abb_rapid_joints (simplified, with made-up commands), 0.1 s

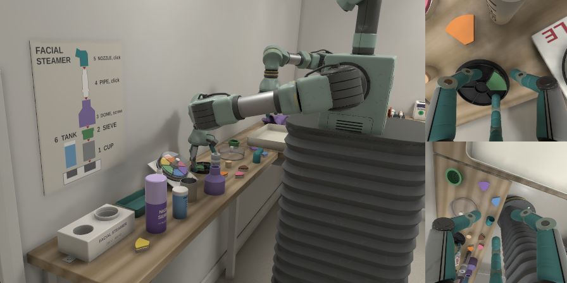R joints 96 64 -89 122 -123 116 30, 404 -315 199, 0 0 -100, -98 19 0, 62, tips 0 -39 146, 34 19 146, -34 19 146. L joints 74 11 -86 73 -139 104 122, 547 21 24, 0 0 -100, -4 100 0, 58, tips 0 37 147, 32 -19 146, -32 -19 147. Torso joints 366. Base. Camera -87 1177 502, 43 -86 -28, -89 -46 4
T_ROB_R: MoveAbsJ [96.4,64.1,-88.5,121.7,-122.8,116.0,30.0], v10, fine, tool0;
T_ROB_R: g_MoveTo 61.7;
T_ROB_R: Set_thumb [0.0,-38.8,146.3];
T_ROB_R: Set_index [33.7,19.3,146.3];
T_ROB_R: Set_middle [-33.7,19.3,146.3];
T_ROB_L: MoveAbsJ [73.7,10.6,-86.1,73.3,-138.5,104.3,122.1], v10, fine, tool0;
T_ROB_L: g_MoveTo 58.2;
T_ROB_L: Set_thumb [0.0,37.2,146.8];
T_ROB_L: Set_index [32.0,-18.6,146.4];
T_ROB_L: Set_middle [-32.0,-18.7,147.2];
Set_torso [366.4];
Set_base [0.0,0.0,0.0];

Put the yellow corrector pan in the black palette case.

T_ROB_R: g_MoveTo 61.5;
T_ROB_R: Set_thumb [0.0,-38.4,146.4];
T_ROB_R: Set_index [34.1,19.4,146.2];
T_ROB_R: Set_middle [-34.1,19.4,146.2];
T_ROB_L: MoveAbsJ [74.9,11.2,-86.0,74.6,-138.1,105.5,122.2], v60, fine, tool0;
T_ROB_L: g_MoveTo 58.5;
T_ROB_L: Set_thumb [0.0,37.3,146.8];
T_ROB_L: Set_index [32.1,-18.8,146.3];
T_ROB_L: Set_middle [-31.4,-18.6,147.1];
Set_base [-0.1,0.1,0.0];
